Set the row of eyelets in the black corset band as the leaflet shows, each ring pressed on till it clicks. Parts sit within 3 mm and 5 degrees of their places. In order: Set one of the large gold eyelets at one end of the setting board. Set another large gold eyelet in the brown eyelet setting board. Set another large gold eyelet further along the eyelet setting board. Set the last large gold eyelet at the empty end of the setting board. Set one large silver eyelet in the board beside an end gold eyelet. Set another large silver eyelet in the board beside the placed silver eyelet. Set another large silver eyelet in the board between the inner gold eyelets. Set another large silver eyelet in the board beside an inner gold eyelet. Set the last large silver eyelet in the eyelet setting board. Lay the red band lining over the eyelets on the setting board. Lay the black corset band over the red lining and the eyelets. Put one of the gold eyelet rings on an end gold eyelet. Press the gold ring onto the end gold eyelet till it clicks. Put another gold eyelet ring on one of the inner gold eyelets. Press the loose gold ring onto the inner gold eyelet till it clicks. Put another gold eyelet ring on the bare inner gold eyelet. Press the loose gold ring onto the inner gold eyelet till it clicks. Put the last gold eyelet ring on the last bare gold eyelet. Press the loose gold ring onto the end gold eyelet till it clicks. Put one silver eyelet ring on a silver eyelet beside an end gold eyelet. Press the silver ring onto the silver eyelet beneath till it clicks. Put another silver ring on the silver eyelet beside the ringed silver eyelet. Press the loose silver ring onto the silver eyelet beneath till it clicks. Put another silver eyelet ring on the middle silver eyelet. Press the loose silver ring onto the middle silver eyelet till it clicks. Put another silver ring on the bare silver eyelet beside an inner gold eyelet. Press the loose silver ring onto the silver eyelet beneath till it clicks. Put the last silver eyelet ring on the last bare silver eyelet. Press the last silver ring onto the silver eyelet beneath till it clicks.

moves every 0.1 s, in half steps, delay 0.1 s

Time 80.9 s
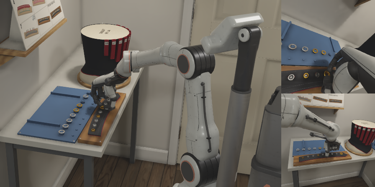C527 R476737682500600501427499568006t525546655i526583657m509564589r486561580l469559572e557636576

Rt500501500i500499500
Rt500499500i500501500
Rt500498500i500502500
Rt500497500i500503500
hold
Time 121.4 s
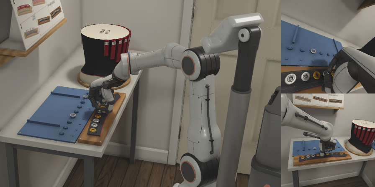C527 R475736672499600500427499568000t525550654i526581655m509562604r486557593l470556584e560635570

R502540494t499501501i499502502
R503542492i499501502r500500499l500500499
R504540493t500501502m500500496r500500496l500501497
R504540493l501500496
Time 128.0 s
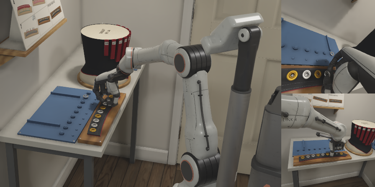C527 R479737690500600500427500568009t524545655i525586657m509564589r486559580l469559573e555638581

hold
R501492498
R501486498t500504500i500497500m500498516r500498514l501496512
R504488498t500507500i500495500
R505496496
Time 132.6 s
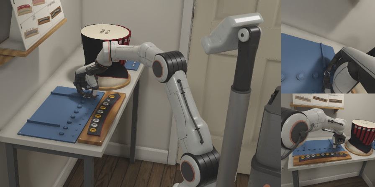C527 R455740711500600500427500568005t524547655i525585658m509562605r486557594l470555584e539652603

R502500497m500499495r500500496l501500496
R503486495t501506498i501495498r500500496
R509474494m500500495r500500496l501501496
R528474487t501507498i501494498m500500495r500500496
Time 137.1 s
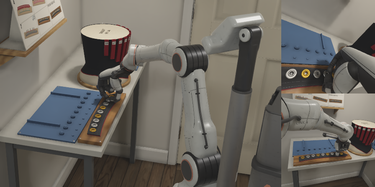C527 R482737700499600501427498568000t524550652i526581653m509562602r486557591l470556582e554640588

hold
Rm500500498r500501498l500501498
R503526492t500501502i499501503m500500499l500500499
R503502492t500498502i499504503m500500503r500500502l500499502
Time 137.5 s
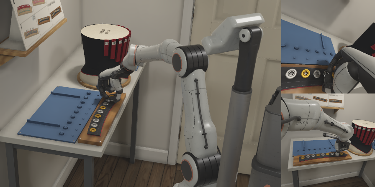C527 R482737701499600501427498568000t524550652i526581653m509562598r486558587l470557579e554641588

R503478492t500494502i498509503m500499505l500499502
R503456495t500487502i498515502m500499505r499500503l500500502
R502426497t499483503i498517502m500500503r499500503l500500502
R502402497i498512502m500501503r500500503l500500502
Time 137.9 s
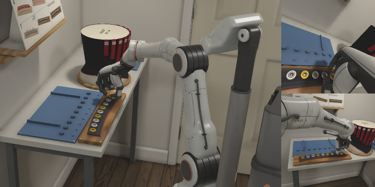C527 R482731700500600500427500568015t524540655i524593656m509561603r486558590l469556581e555640587

R502402497r500500503l500500502
R502420497r500499502l501500502
R502454497
R499482497l501499501
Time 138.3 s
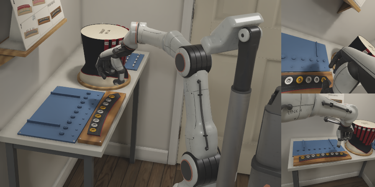C527 R482712700500600501427499568030t523531657i523602658m509562605r486557593l470556584e556639583

R499498497
hold
R502500497
hold
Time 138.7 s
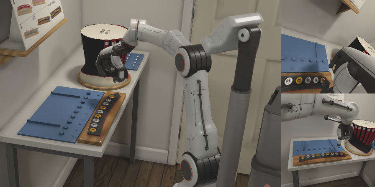C527 R482711700500600500427500568030t523531657i523602658m509562605r486557594l470555584e556639583

hold
hold
hold
hold
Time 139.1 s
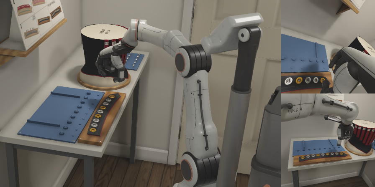C527 R482711700500600500427500568030t523531657i523602658m509562605r486557594l470555584e556639583

hold
hold
hold
hold
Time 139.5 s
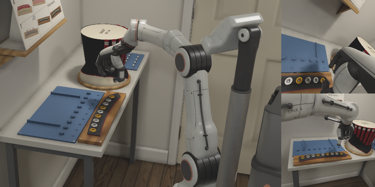C527 R482711700500600500427500568030t523531657i523602658m509562605r486557594l470555584e556639583

done
